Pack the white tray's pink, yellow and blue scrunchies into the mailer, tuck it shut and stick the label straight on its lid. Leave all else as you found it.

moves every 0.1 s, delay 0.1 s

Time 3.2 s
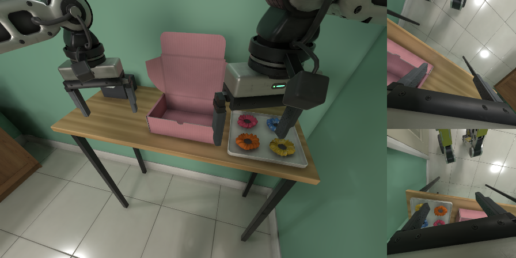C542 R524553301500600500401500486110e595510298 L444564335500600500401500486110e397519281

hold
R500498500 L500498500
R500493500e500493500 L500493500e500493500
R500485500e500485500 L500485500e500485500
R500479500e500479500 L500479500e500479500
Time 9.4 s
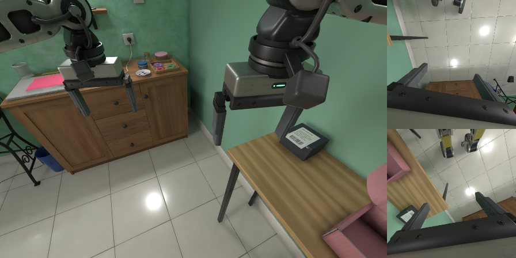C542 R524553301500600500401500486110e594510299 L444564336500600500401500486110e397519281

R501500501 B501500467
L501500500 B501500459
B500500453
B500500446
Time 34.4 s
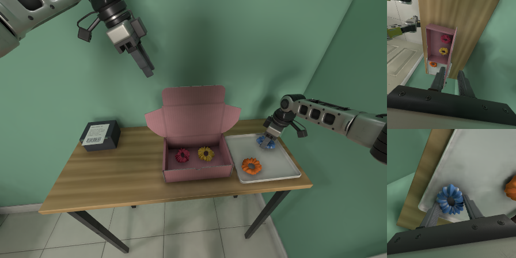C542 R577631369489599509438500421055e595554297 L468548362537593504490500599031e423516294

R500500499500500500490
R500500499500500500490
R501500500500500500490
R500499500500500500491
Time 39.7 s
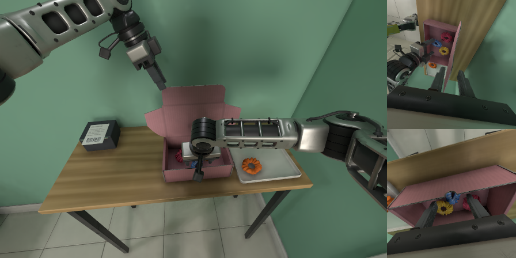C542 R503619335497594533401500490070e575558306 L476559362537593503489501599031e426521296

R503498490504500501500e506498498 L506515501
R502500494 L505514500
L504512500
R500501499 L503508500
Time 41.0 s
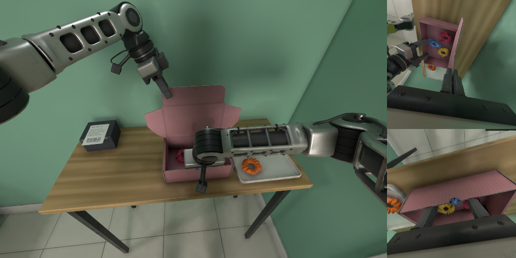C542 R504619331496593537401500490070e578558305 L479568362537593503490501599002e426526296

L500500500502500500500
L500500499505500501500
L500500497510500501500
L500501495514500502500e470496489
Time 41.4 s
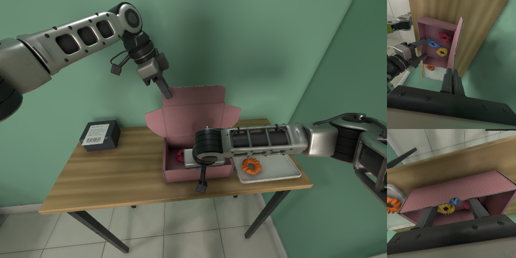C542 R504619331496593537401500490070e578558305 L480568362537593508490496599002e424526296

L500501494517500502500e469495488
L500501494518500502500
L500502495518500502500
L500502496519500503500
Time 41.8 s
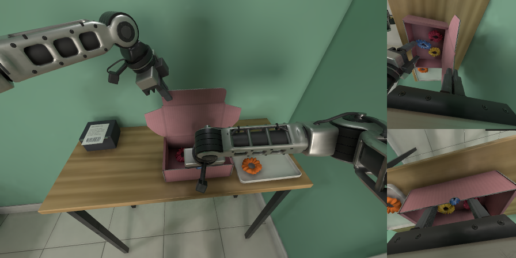C542 R504618331496593538401499489070e578558305 L480568359535589530490472595002e412525291

L500503496521500503500
L500504496522500503500
L500505495524500503500
L500506495525499503500
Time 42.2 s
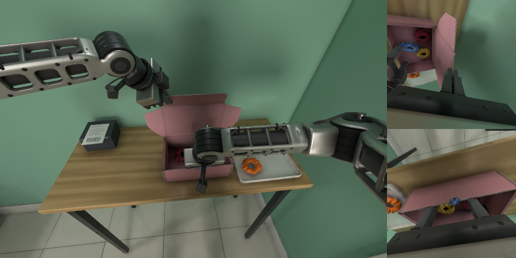C542 R504618331496593537401500489070e578558305 L480569357532577556492444582002e403525287

L500507495526500503500
L500508496526500503500
L500508498526500503500
L500509498525499503500
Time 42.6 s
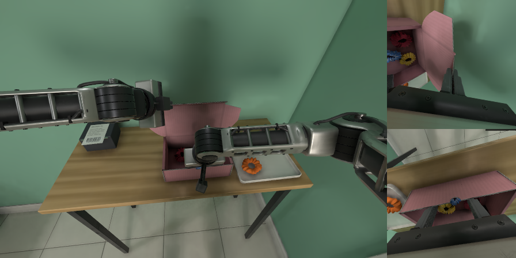C542 R504618331496593538401500489070e578558305 L480571354530551581494416555002e398532283

L500509499525499503500
L500509500526499503500e503534495
L499509501526499503500e505533494
L499509501526499503500
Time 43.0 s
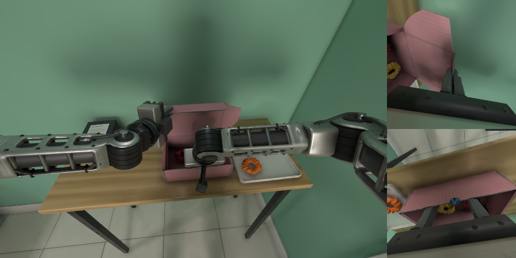C542 R505618331496593538401500490070e578558305 L480574353529518594498402519002e397548281

L499509502526499503500
L498509502525499503500
L498508502522498503500
L499507502516498502500
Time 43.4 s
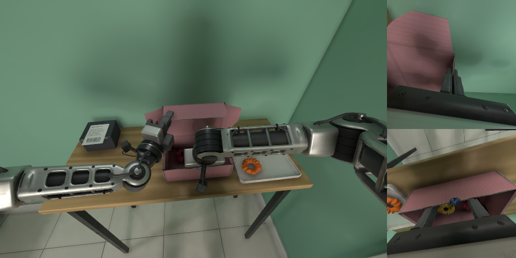C542 R504618331495593538401499490070e578558305 L480578353529483594501402482002e400561278

L499502502503499500500
L498498501489499499500e495490502
L498495501479498498500
L498493501474499497500
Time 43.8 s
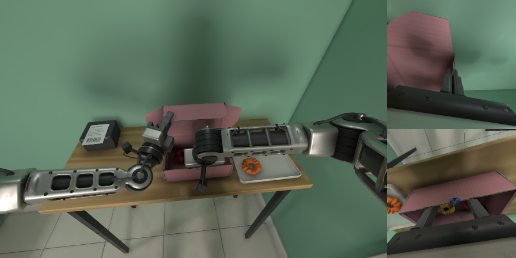C542 R504619331496593537401499490070e578558305 L480578353528485595502401484002e401563277

L499493501473499497500e491470507
L499493502473499497500e495464510
R500500500 L499493503472500497500
L499493503472500497500
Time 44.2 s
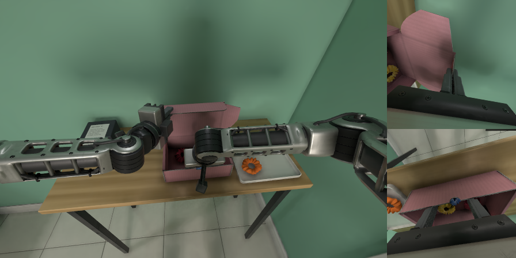C542 R504618331496593537401500489070e578558305 L480574353528523593498403525002e398550280

L500495502478500497500
L500497501484500498528
L501499500491500499500
L501501501
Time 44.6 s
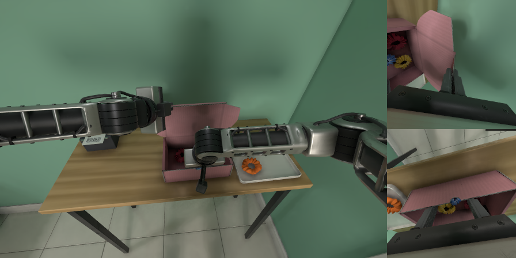C542 R504619331496593537401500490070e578558305 L480572354529549582495415552019e397537283

L500500501
hold
hold
R501492499 L498497495
R502483497500499500500 L496494489
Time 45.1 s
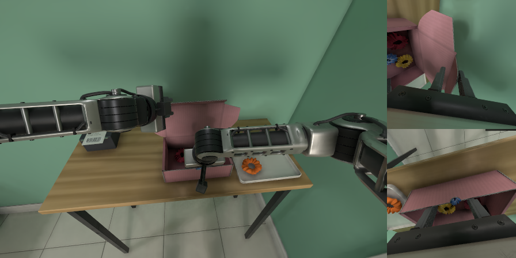C542 R504619331496593537401500490070e578558305 L480572354529549582495415553030e398536283

R509472497500496500500 L492490484498500499500
R517466500501492500460 L489489483495500498500
R529465505501486501500 L485493490490501497500
R539468509501481502500 L481499498484502496500
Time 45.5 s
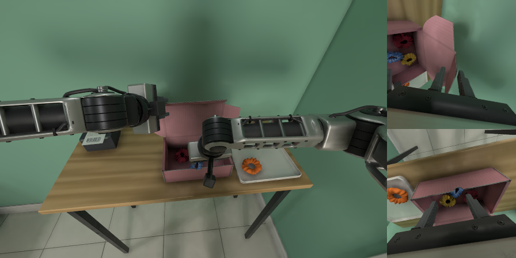C542 R508608330493592538401499484053e584552304 L477568348530552580494417556030e393534279

R547470513502477503500e557471465 L479503506479502494500
R549472515502475503500 L478505511476502493500
R548473516502474503500 L477505513474503492500
R543474518503474503500 L477505512474503492500
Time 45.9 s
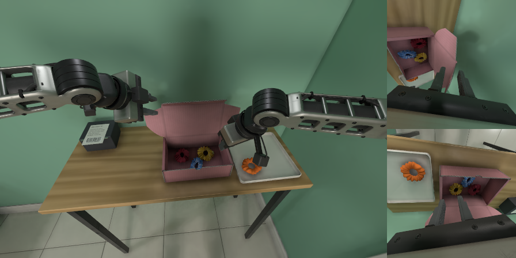C542 R527594335478591535412497453030e607541291 L468569350536569562490437577030e389527275

R535475520503473503500 L478505511474503492500
R528478521503472503500 L479505510475503492500
R519480523503471503500 L480505510476503492500
R511482525503470503500 L483506510478503493500e523504519
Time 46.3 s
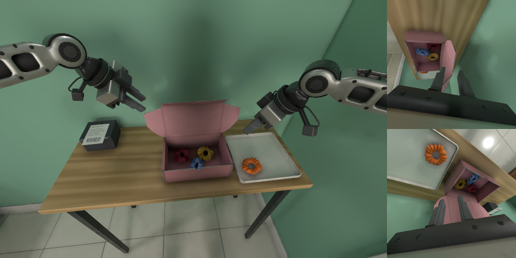C542 R543584344461588527436495423030e616536279 L458571355547582531488471595030e392528278

R504483527503469503500 L490509508483502495500
R501485528503469503500 L496511507488501496500
R499487528503470503500 L501512504493500498500
R498491527503473503500e468497534 L503510502
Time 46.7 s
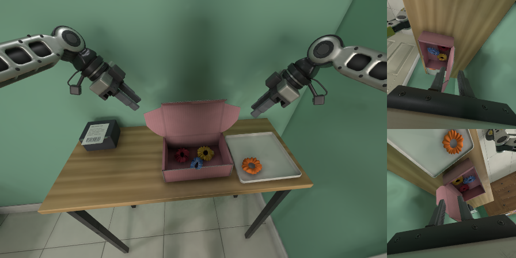C542 R546576355448585510476497403030e610537287 L454574358555583507490498599030e401530286

R495497525503479502500
R494504522502486501500 L500502500
R494509516501493500500
R495508511501497500500
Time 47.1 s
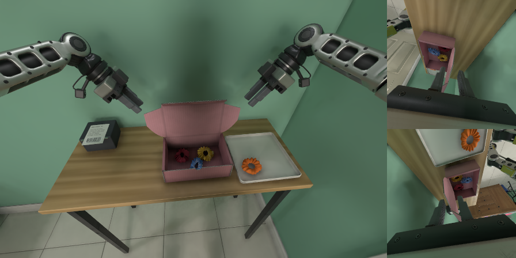C542 R544575365444583495508499400030e597537300 L455577359556583506490500599030e403532287

R498505505
hold
hold
hold
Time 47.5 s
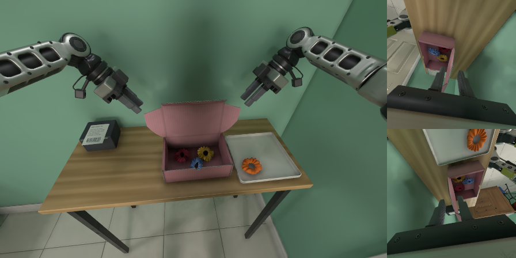C542 R543577368444583494511500401030e593537302 L454577359555583506490500599030e403532287

R497504501 L502504501
R493509502 L505508501
R490513502499499500500 L508513501
R489515501 L510516501499499500500
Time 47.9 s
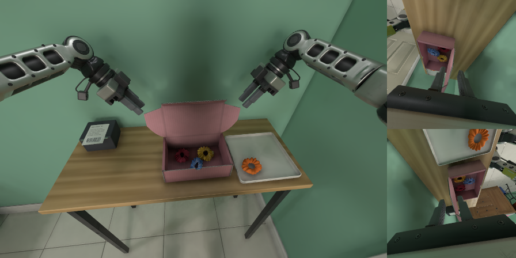C542 R541579369444583494511500401030e592538303 L456579359556583506489500599030e403532287

R488516499 L511517501
R490515499 L510515501
R492511499 L507511501
R494508499 L505508501
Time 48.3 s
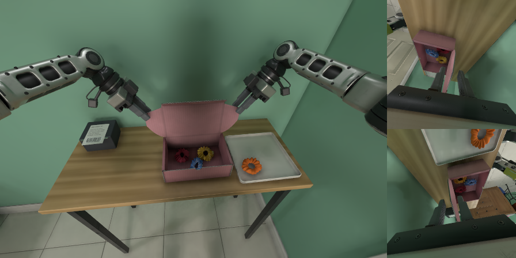C542 R536586369444583493512499401030e590541304 L460586360555583506489501599030e406536288

L503504500
hold
hold
R500500500500500500470 L500500500500500500470
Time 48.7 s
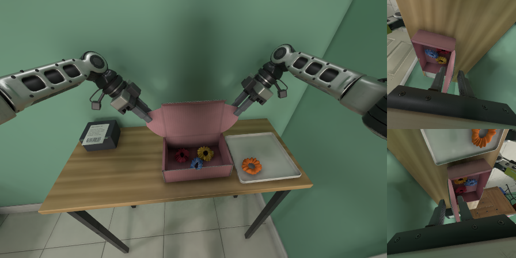C542 R535587368444583493512499401030e589542304 L461587360555583506489501599030e407537289

hold
hold
hold
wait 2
R500501499500502500500 L500500499500498500500
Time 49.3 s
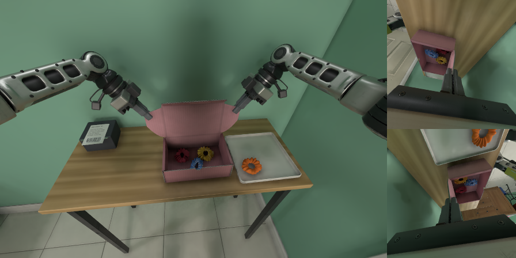C542 R535587368444583493511500401002e589542304 L461587360555583506489501599002e407537289

R500500497500505500500 L501500498500495500500
R500500496500510500500 L501500496501489500500
R500500494500515500500e521496487 L501500495501485500500
R499500493500518500500e523496484 L501500494500483500500e483491488
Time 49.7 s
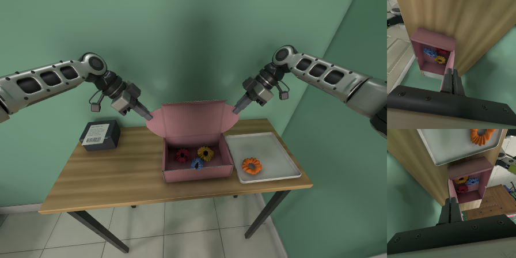C542 R535587368444583498504500400002e593543302 L461587359555583511480500598002e403537287

R499500493500519500500 L502500494500482500500
R499500493500519500500 L503500494500481500500
R499500493500519500500 L504500494500481500500
R498500494499519500500 L504499494500481500500
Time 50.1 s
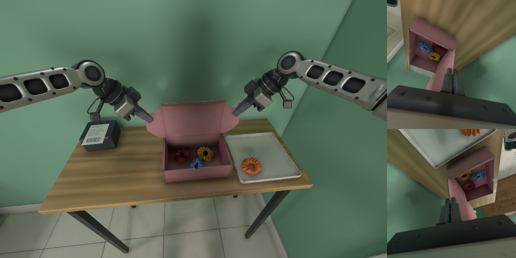C542 R535587365445583514477501403002e602541295 L462588356550583525456500590002e396533282

R497500494499519500500 L504499494500481500500
R497500494499519500500 L504500495500481500500
R497500494499519500500 L505500495500481500500e502486501
R496501495499519500500 L505500496499480500500e504485502
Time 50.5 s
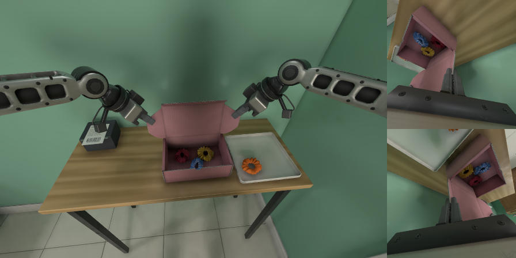C542 R534587362451583528451500413002e607540291 L464587354541583538433499574002e394528280

R496500495500520500500 L505500496499480500500e508487505
R495500495500520499500 L506500497500481500500
R495500495500519500500 L506500497500481500500
R495501495500519500500 L506501496501481500500
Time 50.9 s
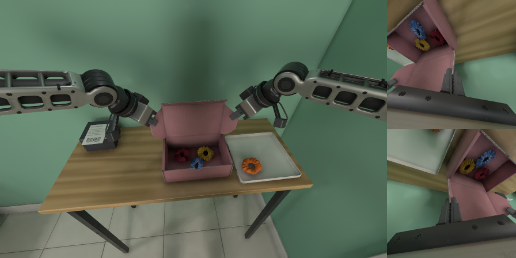C542 R532587360461583541428501431002e608539290 L466587352529583548415500552002e396523281

R495502494501519501500 L506501495502481500500
R495502493502519501500 L507501495503481499500
R495502493503518501500e494501506 L507502495504481499500
R494503493505518502500 L507503494505482499500
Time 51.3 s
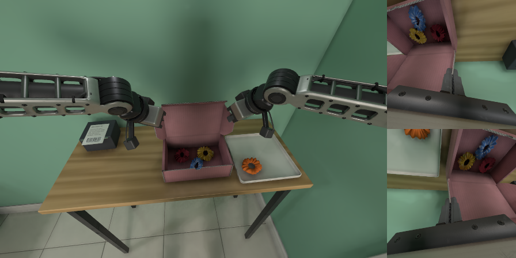C542 R530587357473581552412501453002e606540291 L469587350515581556404499527002e401523285

R495504492506518502500 L507503493507482499500
R495505491508517503500 L507505492508483499500
R496507490509515503500 L506506492510484499500e519508511
R497508489511513504500 L505507490512486499500
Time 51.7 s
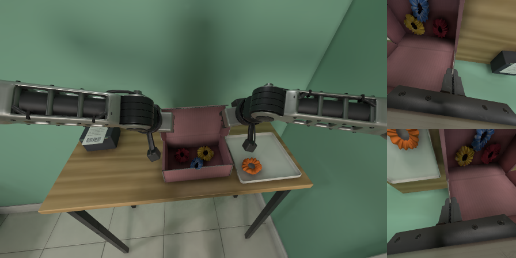C542 R528588354486575565403502478002e603543294 L472589347499575566400499500002e407526289

R498509488513511504500 L505509489514489499500
R499511488515509504500 L504511488515492499500
R500513488516506504500 L503512488517494500500
R501514488517503503500 L502513488518497501500
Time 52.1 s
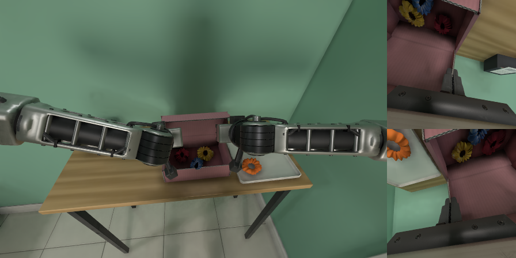C542 R526592349494559580400498494002e600551294 L474593343488560579401502484002e414533293

R502515488517501502500 L501514488518499502500e517522504
R502516489518499501500 L500515489518501503500e517522503
R503516491518498500500e499517492 L499516491518502504500e516523502
R504516492517496499500 L499515492517503506500e511528498
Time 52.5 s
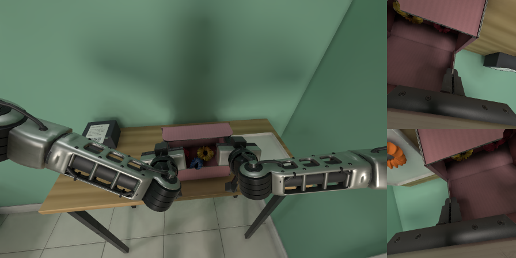C542 R527598344493535593400496495002e600561290 L475598338486536592401504483002e421542294

R504515494515495497500 L498514493515504507500e505528495
R503512495512496497500 L498511494511504506500e501523494
R502508497507498498500 L499507496507503504518e499515495
R501504498503499499500 L499503499e497509496
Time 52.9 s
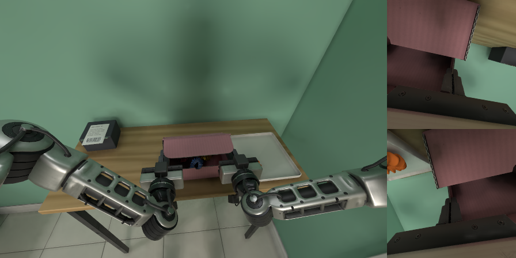C542 R528604341488513598401501487002e600566287 L474604334490513599400498490002e424553293

L499501500501500500500e496506497
Le497504498
hold
hold
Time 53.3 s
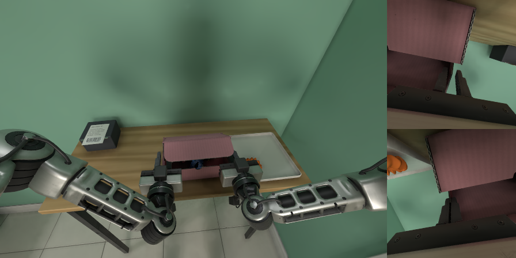C542 R528604340487510599401502487002e600566287 L474605334491510599400497491020e422556291

hold
L501500495e497505497
L501499488e492511493
L496497482e487513490
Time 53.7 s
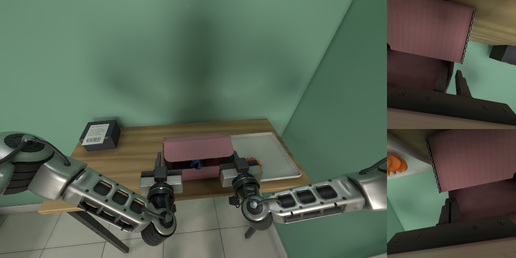C542 R528605340487510599401502487002e600566287 L474605332491510599400498491020e422557291

L490496481499500501500e481511488
L481493488497501503500e470503486
L473490500494501505500e460494483
L476486513488503510500e462480487
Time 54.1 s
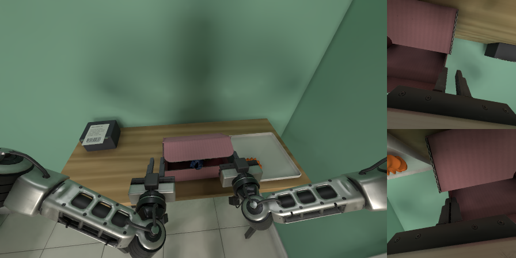C542 R528604340487510599401502486002e600566287 L468602326491514599400494492020e413561286

L483482521483505515500
L491479522480506519500
L496478519479507520534
L502477513481509521500e498453507
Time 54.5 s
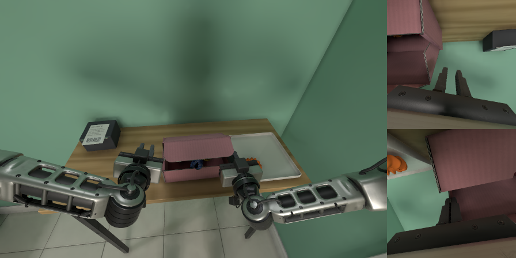C542 R528604340487510599401502486002e600566287 L462594335492536593404471504020e401548283

L507476507482512521500e504454507
L513476501484514522500e510456507
L517477496485515522500e515459507
L521479492486516522500e520463507
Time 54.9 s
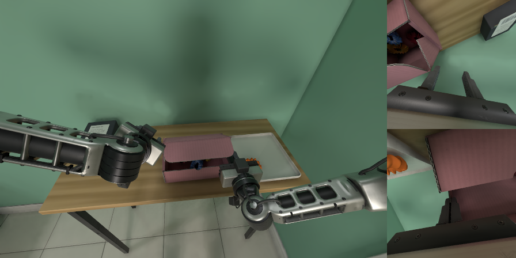C542 R528605340487510599401502487002e600566287 L466584337494556583421447530054e402528286

L524480492487516521500e524465507
L531485493489517521500
L538492493490518521500
L545500494491518520500
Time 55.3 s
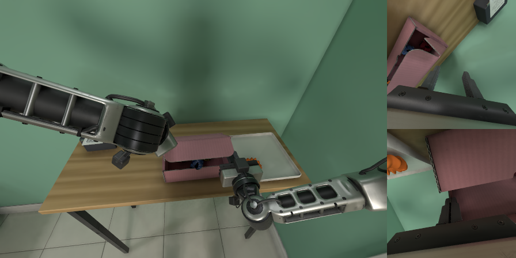C542 R528605340487510599401502487002e600566287 L478577334494568573451434557054e412514289

L549505495492517518500
L545510497494515515500e548499510
L536514498496513512500e540502506
L523517500498508507500e527505504
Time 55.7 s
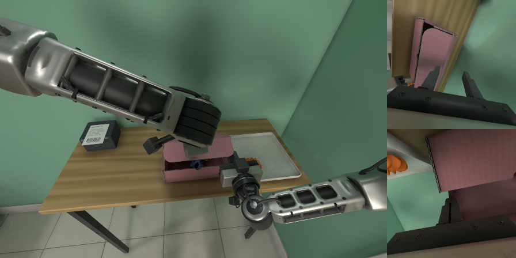C542 R528605340487510599401502487002e600566287 L497579332492574567484432572054e433510295

L512517502499504503500e513510504
L504514503e505509503
R500501500500500499518 L500511502
R500501501 L500506501500500500500
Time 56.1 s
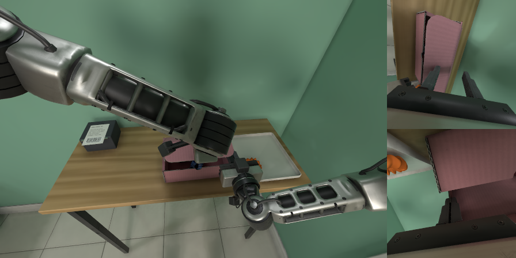C542 R528605340487510599401502486002e600566287 L502586332492574567492433574054e441514296

R500500501500500500500
R500499501
hold
hold
R501499494
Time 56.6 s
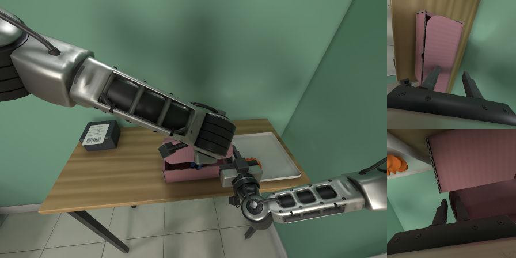C542 R528605340487510599401503486020e600566287 L502587332492574567492433574054e441514296

R503498487
R510497482
R517496485499500500500
R524494499495499497500
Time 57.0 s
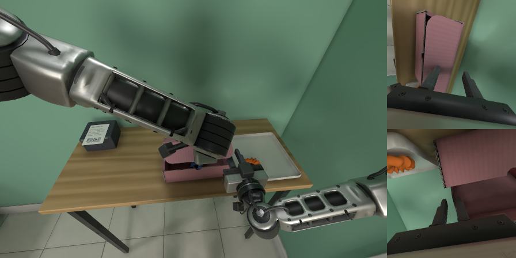C542 R531604335487511599401503486020e602566284 L502587332492574567492433574054e441514296

R528493516491498494480
R524492532484496490500e523459494 L500501500
R516492541478494486500e516457500 L500502500
R507492543476492485500e507463506 L500504499
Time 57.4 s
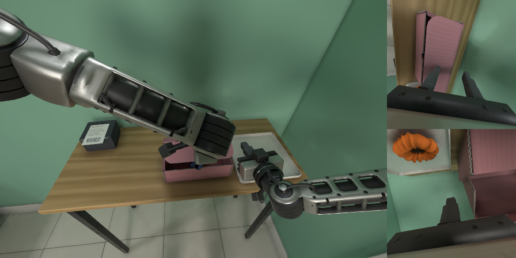C542 R541601344485530594402511481000e612554280 L502587332492574567492433574054e441514296

R501495540477490486500e498469513 L500506498
R492498536479487486500e489472522 L500507498
R485500533480484486500 L500506498
R478502530481481486500 L500505499
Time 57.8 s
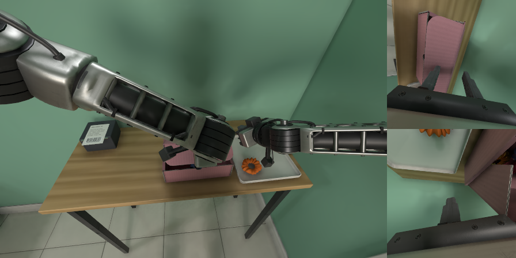C542 R540599360480561577411522460000e611540285 L502589332492574567491433574054e441516297

R473504527483479487500 L500504499
R470506525484478488500e460483534 Le501500500
R467507523484478488500e455493532
R461509516484477489500
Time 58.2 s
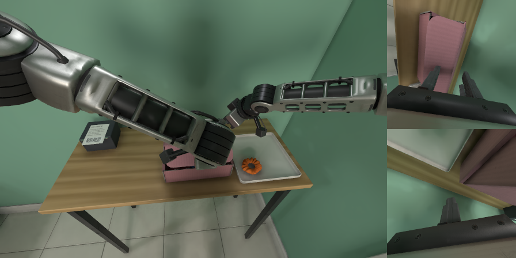C542 R529600373474581552433524430000e597530300 L502590331492574567492433574054e442516297

R456513507485477491500
R454518498486479493500
R453522491489482495500
R458524489492486497500
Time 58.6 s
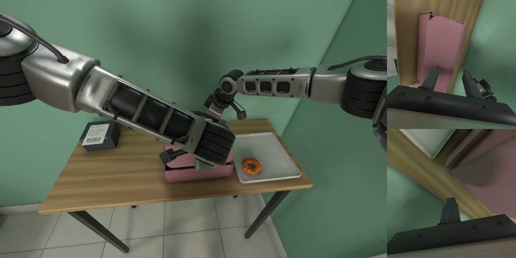C542 R510606375473593525461513409000e576533311 L502590331492574567492433574054e442516297

R469525490494491498500
R481522493497495499500
R490516496e488507501
R496509499500499500500
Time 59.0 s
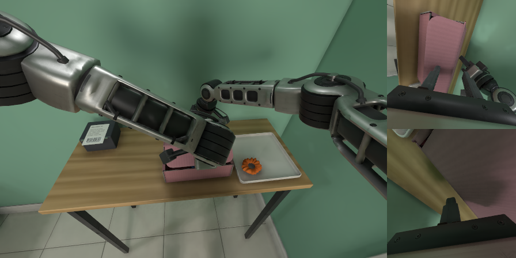C542 R498616371473595514473507404000e561541313 L502590331492574567492433574054e442516297

hold
hold
hold
R501500499
R501500497
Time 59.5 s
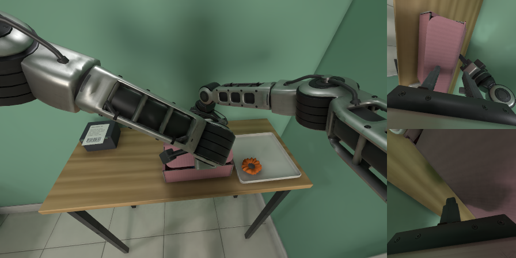C542 R497618371473595514474507404000e559542313 L502590331492574567492433574054e442516297

R502501494
R502500493
R501500494 L500502501
R501500496 L501505502
